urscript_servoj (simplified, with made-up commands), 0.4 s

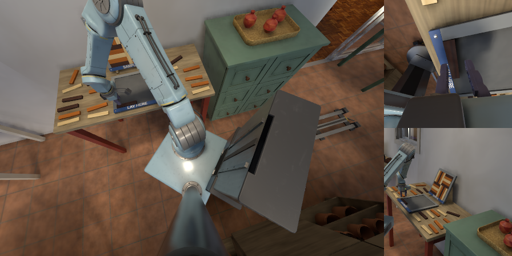R joints 33 46 42 115 -62 45 -15, 521 -18 68, 0 0 -100, 72 -70 0, 30. Torso joints 484. Camera -33 135 686, 17 -32 -93, -88 -48 0
servoj([0.5681, 0.8003, 0.7290, 2.0112, -1.0776, 0.7792, -0.2626])
rq_move(148)
set_torso([0.484])

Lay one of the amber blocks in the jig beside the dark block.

servoj([0.4273, 0.8982, 0.7400, 1.7263, -1.0487, 0.9762, -0.4174])
